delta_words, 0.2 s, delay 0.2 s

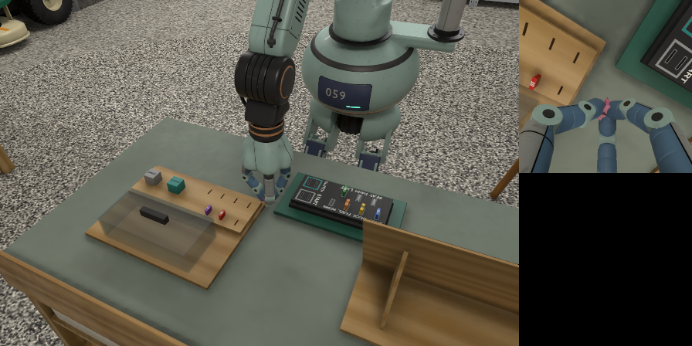R -2 524 543, -1 100 -1, 89 0 -45, 0, tips 0 -9 145, 5 5 144, -5 5 144. Base. Camera 1354, -2 65 76, 100 4 0

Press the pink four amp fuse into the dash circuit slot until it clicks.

R right 93 up 3 away 17 tipaway 0 open 37t500527481i469480468m531480468 B500500500
